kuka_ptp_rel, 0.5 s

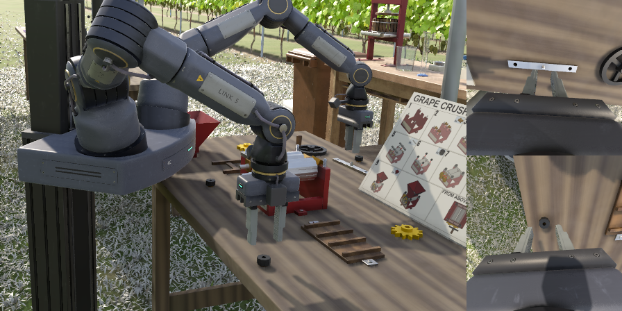R joints 47 53 47 101 -72 60 -92, 461 -297 61, -1 0 -100, 78 63 0, 44. L joints 27 55 4 63 -26 56 -149, 561 443 64, 0 0 -100, -68 74 0, 26. Torso joints 591. Base. Camera 678 -1339 519, -25 93 -27, 96 27 4

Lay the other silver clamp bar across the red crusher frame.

L: PTP_REL {A1 0.63, A2 4.09, A3 -0.31, A4 -1.61, A5 -0.56, A6 -2.59, A7 0.28}
